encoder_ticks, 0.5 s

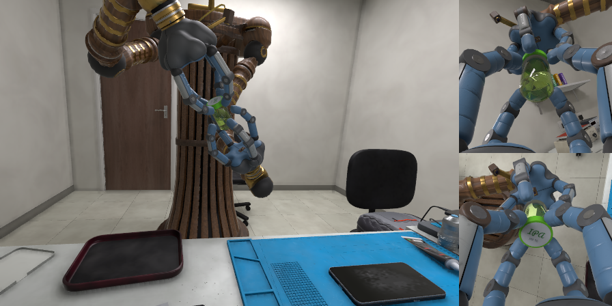R joints 21 64 -56 67 92 -105 86, 740 -27 301, -36 52 -78, 61 -50 -61, 38, tips 0 -29 178, 29 0 179, 1 29 178, -28 1 178. L joints -56 38 98 64 98 -101 -13, 717 6 254, 37 -53 76, -89 -43 14, 64, tips 0 51 183, 36 0 181, -4 -33 176, -39 2 179. Torso joints 371. Camera 1278 -73 271, -97 17 -18, 16 99 6
2287,2778,1414,2814,3091,853,3029,38,0,-29,178,29,0,179,1,29,178,-28,1,178,1408,2476,3158,2779,3168,896,1905,64,0,51,183,36,0,181,-4,-33,176,-39,2,179,371

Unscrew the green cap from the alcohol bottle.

2288,2778,1414,2814,3092,853,3029,23,0,-13,170,1,-2,163,-2,3,164,-3,3,165,1408,2477,3158,2779,3168,895,1905,111,0,86,183,58,-1,185,0,-48,179,-52,0,179,371
